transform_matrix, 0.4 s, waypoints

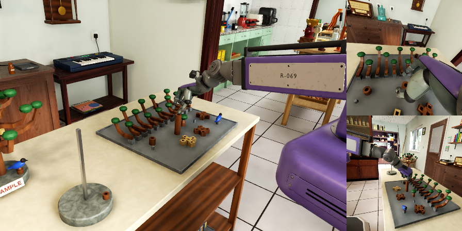R 669 37 126, 7 45 -89, 98 -19 -2, 17, tips 15 22 122, 16 73 123, 7 36 87, -9 32 78, -18 32 70. Base. Camera -75 624 531, 72 -55 -42, -59 -81 5
matrix: 0.173 0.983 0.068 0.669 0.873 -0.185 0.451 0.037 0.456 -0.019 -0.890 0.126; gripper: 0.017; thumb: 0.015 0.022 0.122; index: 0.016 0.073 0.123; middle: 0.007 0.036 0.087; ring: -0.009 0.032 0.078; little: -0.018 0.032 0.070
base: 0.000 0.000 0.000

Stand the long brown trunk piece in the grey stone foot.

matrix: 0.168 0.982 0.086 0.673 0.867 -0.189 0.461 0.027 0.469 -0.003 -0.883 0.119; thumb: 0.015 0.023 0.121; index: 0.015 0.073 0.123; little: -0.018 0.033 0.070
